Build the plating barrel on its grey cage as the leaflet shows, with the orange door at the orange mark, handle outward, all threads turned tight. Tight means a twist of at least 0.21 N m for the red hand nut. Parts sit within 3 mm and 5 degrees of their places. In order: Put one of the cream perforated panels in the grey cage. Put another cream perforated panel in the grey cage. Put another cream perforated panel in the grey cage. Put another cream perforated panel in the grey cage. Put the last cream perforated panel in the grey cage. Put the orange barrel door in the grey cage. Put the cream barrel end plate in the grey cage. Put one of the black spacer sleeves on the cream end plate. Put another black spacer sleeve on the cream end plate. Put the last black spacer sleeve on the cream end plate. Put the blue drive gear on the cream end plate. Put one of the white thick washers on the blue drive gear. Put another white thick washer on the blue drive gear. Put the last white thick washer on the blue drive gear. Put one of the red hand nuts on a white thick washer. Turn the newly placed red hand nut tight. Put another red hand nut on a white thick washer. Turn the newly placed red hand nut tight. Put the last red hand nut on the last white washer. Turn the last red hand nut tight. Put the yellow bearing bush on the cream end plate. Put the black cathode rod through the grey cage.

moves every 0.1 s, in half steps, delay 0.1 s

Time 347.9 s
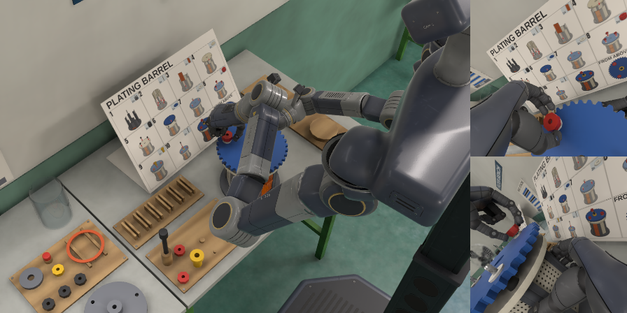C552 R516811500476513404403500524087t515493624i521595625m504595626r488595621l472591608e612775503 L496786492500600501593500465034t515477624i524429625m506429625r490460566l479461560e502759406

L503500497496450501500
Li500504500m500505500
L501500496498502501500t500501500i500504500m500505500
L501500496500532500500i500504500m500501500e486498471
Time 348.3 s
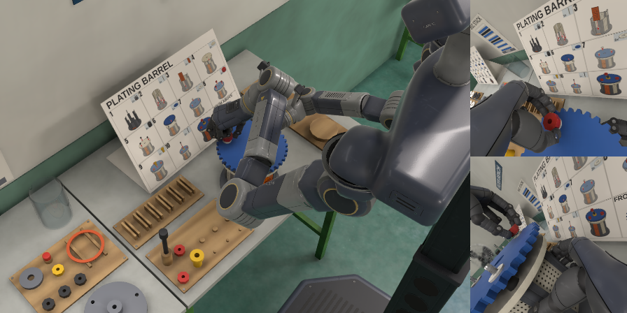C552 R516811500476513404403500524087t515493624i521595625m504595626r488595621l472591608e612775503 L496787492500600500600500496026t515474624i524433625m506433625r490460566l479461560e506759418

L501500497499572498500t499500500i500502500
L501500497499596498500t500487497i499503499m500505498r500500499l500500499e475500413
L503500495500604500500t501476493i499508497m500510496r500500497l500500497
L503500495500606500500t502469489i498512496m499514494e474486416
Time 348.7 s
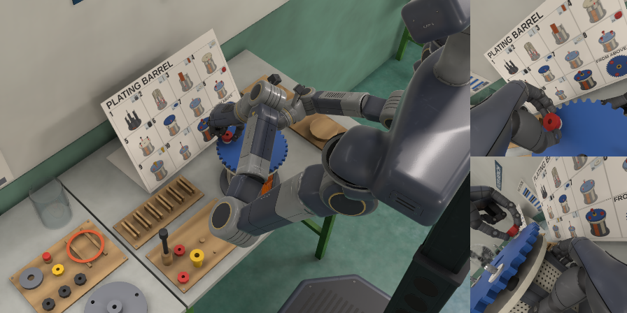C552 R516811500476513404403500524087t515493624i521595625m504595626r488595621l472591608e612775503 L496787492500600499583499444024t516474624i524435625m506435625r490460565l479461559e502759406

L501498497500604500500r500500497l501500497
L499498498502602499500i498514496m499514494r500500497l501499497
L499498498502600499500
L499498498502596499500t501474491i498513496m500513495r500500497l500500498
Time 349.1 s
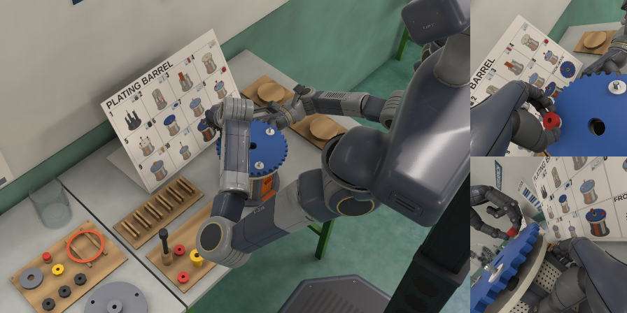C552 R516811500476513404403500524087t515493624i521595625m504595626r488595621l472591608e612775503 L496787492500600499520499402022t516472624i524435625m505435625r490460561l479460555e496754391

L500498500501596497500t501476492i498512496m500512495r500500497l500500498
L500498500499596498500t500477493m501511496l500500498
Rt501530502r500494501 L500498500500600500500t500479493i499511496r499499498l500499498
L500498500502604499500i499510497m500510497e482460578
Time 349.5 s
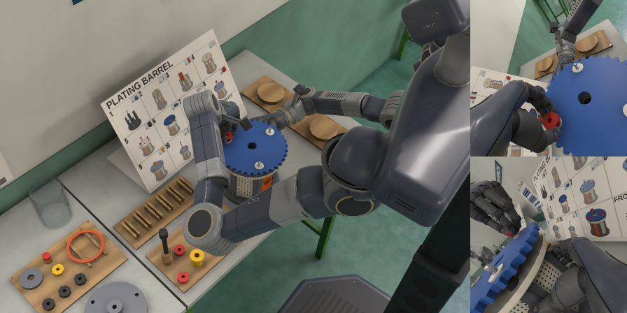C552 R516811500476513404403500524087t515493624i521595625m504595626r488595621l472591608e612775503 L496787491500600499458499409022t516472624i523435625m505435625r491460558l479460553e489745393

L502498499501606497500t499480493l500499499
L502498499499606498500t499480494r500499499l500499499
L502498499500606500500m500510496
L502498499500606500500r500499499l500499499e520446616
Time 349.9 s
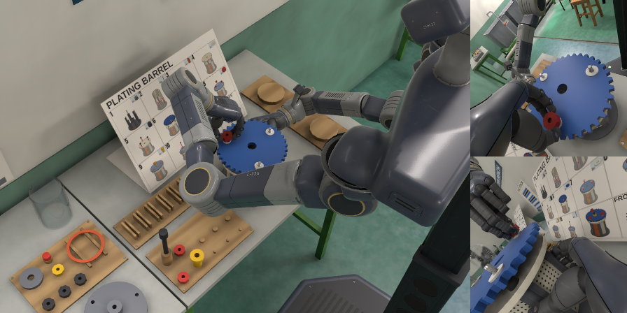C552 R516811500476513404403500524087t515493624i521595625m504595626r487594621l472591608e612775503 L496787491500600500406500465023t516472624i524435625m506435625r490459557l478459552e487737412

L503498501498606501500
L503498501498606501500
L504498499500606500500t500479494r500498499
L504498499500596500500t500485496i499507498m500507497r500499500
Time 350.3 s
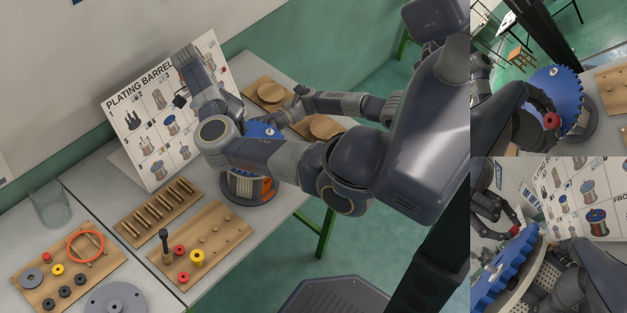C552 R516811500476513404403500525087t515493624i521595625m504595626r487595621l472591608e612775503 L495787492500600500414500551023t516472624i524435625m506435625r490458556l478458551e493727434

L504498499498564501500t500496499i500502499m500502499
L504498499498530501500t500501500i500499500m500499500r500501500e516486524
Lt500502500i500498500m500498500r500501500
L503498497500504500500t499503500i500497500m500497500
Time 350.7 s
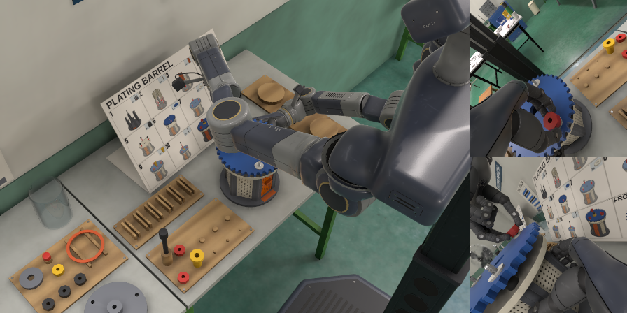C552 R516811500476513404403500525087t515493624i521595625m504595626r487595621l472591608e612775503 L496787492500600500440500580026t516474624i524434625m506434625r490458556l478458551e499723443

Lt499504500i500496500m500495500r500500501l500500501
L501498497i500496500r500502503l500501501
Lr500501506l501502505
Lr500501504l500501503
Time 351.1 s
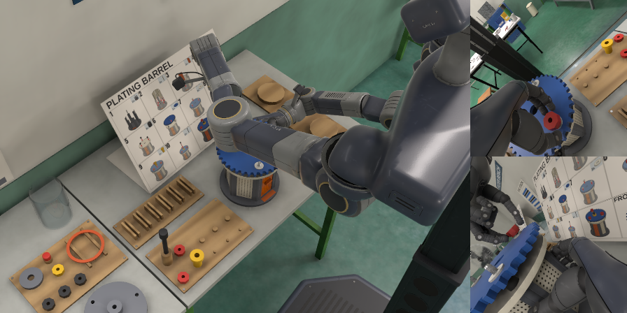C552 R516811500476513404403500524087t515493624i521595625m504595626r487595621l472591608e612775503 L496787492500600500441500581034t516478624i524429625m506429625r490459558l478459552e499723444

Lr500500503l501502505
Lr500500502l500501504
L503498495l501501504
Lr500500502
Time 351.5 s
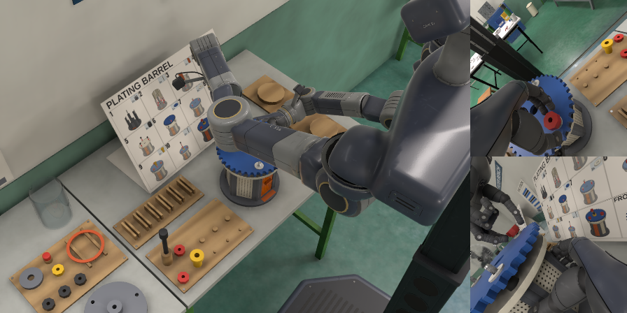C552 R516811500476513404403500524087t515493624i521595625m504595626r487595621l472591608e612775503 L496787492500600500441500581035t515478624i524429625m506428625r490460562l479461557e499723444

Lr500500502
Lr500500502
L501498497r500500502
hold
Rt500529502m500492500r500495501 L501498497500474500500
